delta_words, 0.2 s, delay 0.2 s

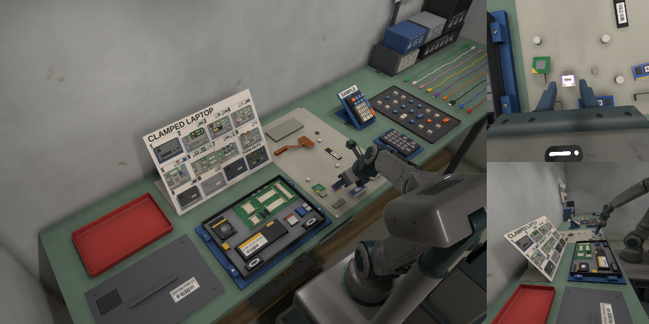R 331 938 772, -27 91 32, 83 5 56, 39. Base. Camera 986, -1 73 68, 100 2 0

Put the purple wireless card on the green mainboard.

R left 6 down 24 away 6 tipnear 1 cw 1 tipright 2 B500500500
